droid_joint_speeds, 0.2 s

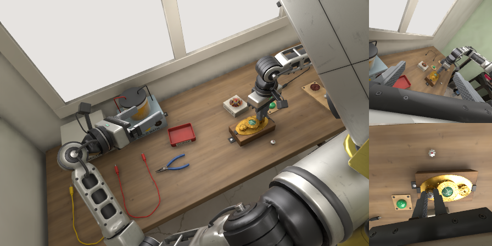R joints 84 37 -94 111 -97 84 -111, 395 -117 71, 0 0 -100, -9 100 0, 15. L joints 28 43 11 98 -67 87 -27, 458 262 288, 30 -93 -21, -87 -36 34, 110. Torso joints 386. Base. Camera 4 308 737, 61 -20 -77, -49 -86 -16

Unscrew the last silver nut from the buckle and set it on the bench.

[0.04, 0.00, -0.05, 0.00, 0.02, -0.03, -2.25, 1.00, 0.00, 0.00, 0.00, 0.00, 0.00, 0.00, 0.00, 0.00, 0.000, 0.000, 0.000, 0.00]
